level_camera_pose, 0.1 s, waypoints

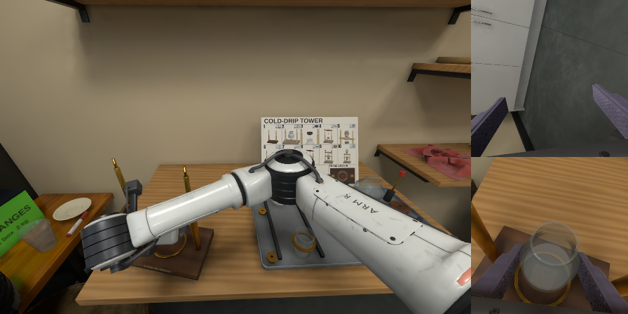R -186 421 344, -2 73 69, 100 0 3, 79. L 186 779 -434, 85 50 17, -41 82 -40, 128. Base. Head -24 30. Camera 1381, 0 50 87, 100 0 0
R453605336498573569600500503079 L546695142585550517459582460128 B500500500 E500500

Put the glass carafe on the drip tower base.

R454606336497573568600500504069 L546695141585551517459582460128 B501500500 E501500
